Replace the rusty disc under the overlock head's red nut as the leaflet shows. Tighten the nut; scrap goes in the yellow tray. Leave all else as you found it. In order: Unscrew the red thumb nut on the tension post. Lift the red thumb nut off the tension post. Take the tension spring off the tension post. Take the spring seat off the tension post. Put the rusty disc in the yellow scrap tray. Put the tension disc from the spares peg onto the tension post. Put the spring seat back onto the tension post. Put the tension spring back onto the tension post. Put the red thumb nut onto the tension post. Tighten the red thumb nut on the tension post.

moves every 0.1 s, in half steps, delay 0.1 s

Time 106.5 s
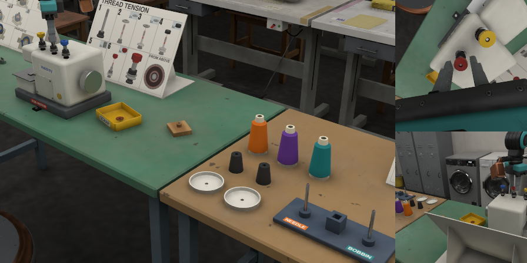C528 R385646677500600500464500593033

R498498498500374500500
R500498498500374500500
R500498498500374500500
R500498498500374502500
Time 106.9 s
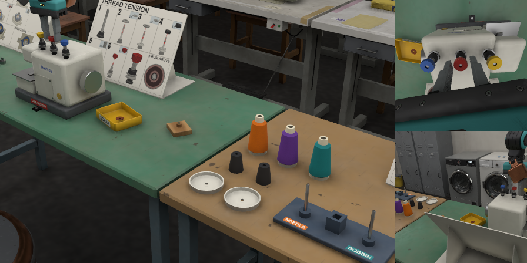C528 R385646677500600499408501540033

R498498498500374502500
R498498498500374502500
R498498498500374500500
R498498498500374500500
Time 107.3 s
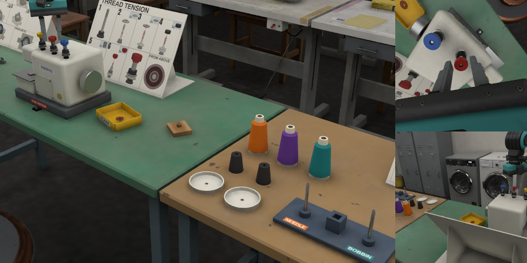C528 R385646677500600500407500463033

R500498498500374500500
R500498498500374502500
R500498498498378500500
R498498498498396500500
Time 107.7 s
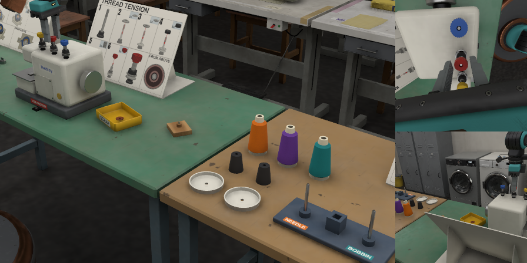C528 R385646677500600500460500408033

R498498498500424500467
R498498498500476500500
R500498498500526500500
R500498498500576500500
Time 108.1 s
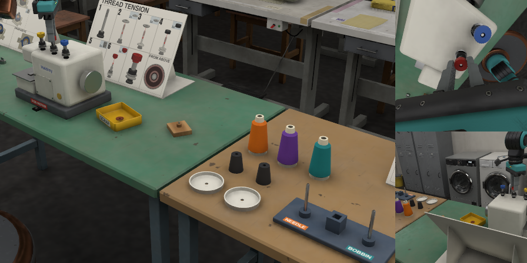C528 R385646676500600500510500400023

R500498498500608500500
R500498498500624500500
R498498498500628500500
R498498498500628500500
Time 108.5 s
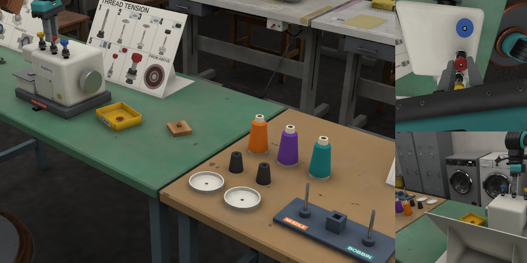C528 R385646677500600500455500411023

R498498498500628500500
R498498498500628500500
R498498498500628500500
R498498498500628500500
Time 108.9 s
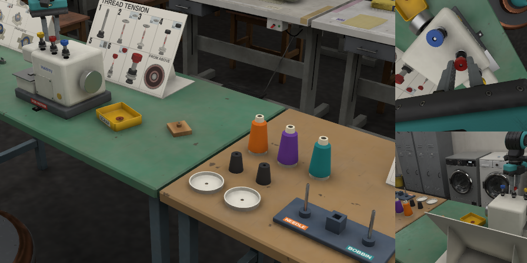C528 R385646677500600500405500470023

R498498498500628500500
R498498498500628500500
R498498498500628500500
R498498498500628500500
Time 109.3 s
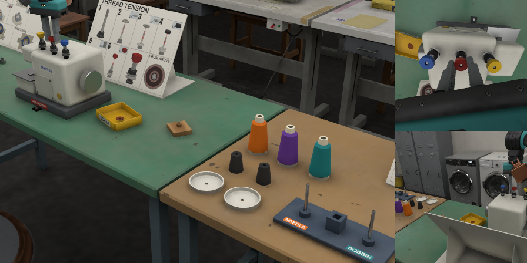C528 R385646677500600500412500547023

R498498498500628500500
R498498498500628500500
R498498498500628500500
R498498498500628500500
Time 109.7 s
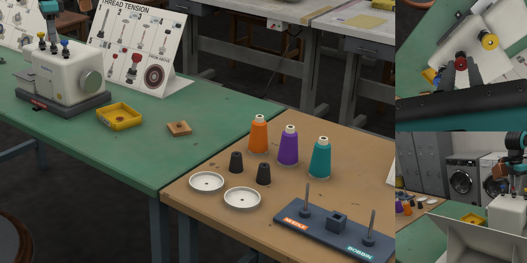C528 R385646677500600500472500596023

R498498498500628500500
R498498498500628500500
R498498498500628500500
R498498498500628500500
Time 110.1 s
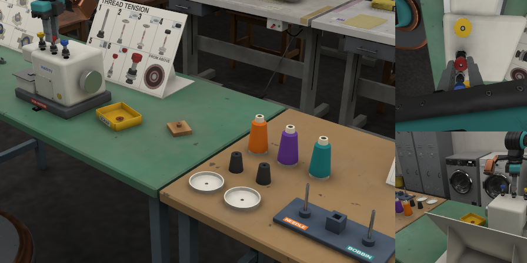C528 R385646676500600500540500591023

R498498498500628500500
R498498498500630500500
R498498500500626500500
R498498500500608500500
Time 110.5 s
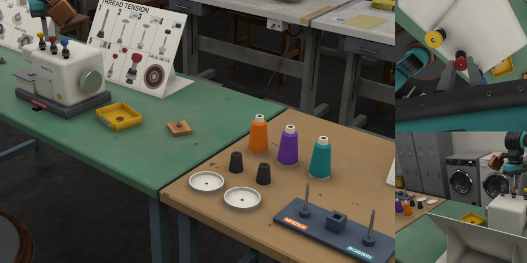C528 R385646676500600500597500526023

R498498498500582500500
R498498498500548500500
hold
hold
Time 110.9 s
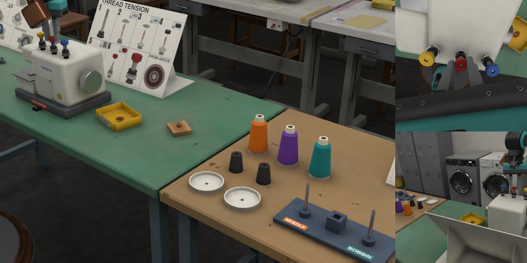C528 R385646677500600500596500472022

hold
R498498498500502500518
hold
hold
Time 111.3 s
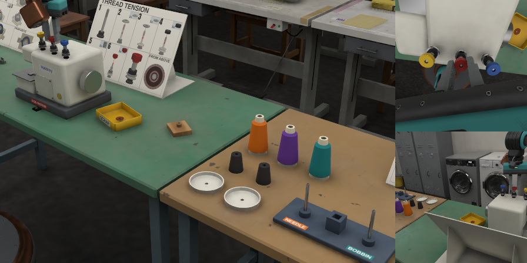C528 R385646677500600500595500469035

hold
R498496498
R498486498
R498472498
R497446496
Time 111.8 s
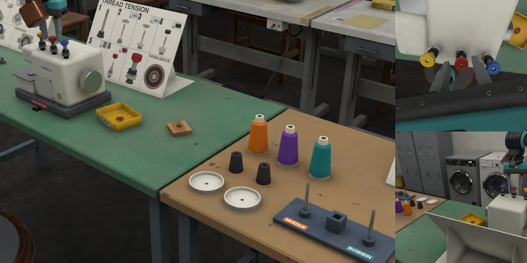C528 R385646677500600500595500469040

R493424493
R483412485
R474414478
R474432478
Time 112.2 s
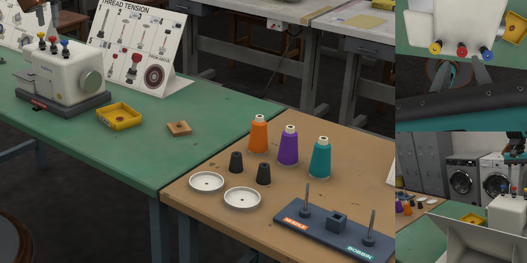C528 R384635676500600500595500469040

R479454483
R488478492
hold
hold
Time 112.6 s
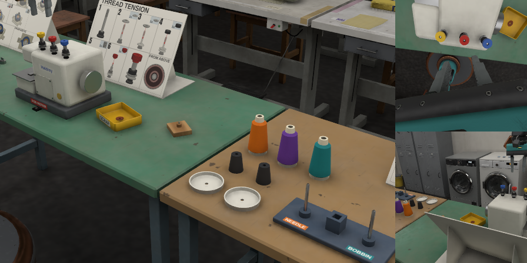C528 R380625673501600500595500469040

hold
hold
hold
hold
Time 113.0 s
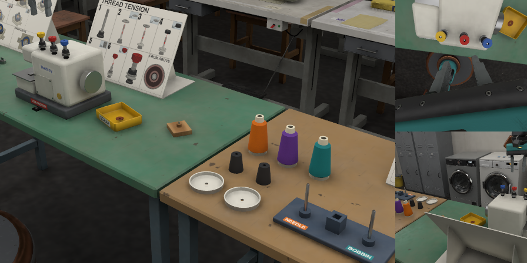C528 R380625673500600500595500469040

hold
hold
hold
hold
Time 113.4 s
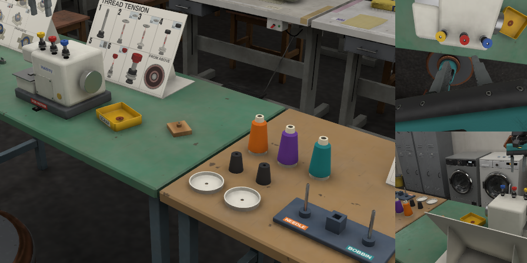C528 R380625673500600500595500469040

done
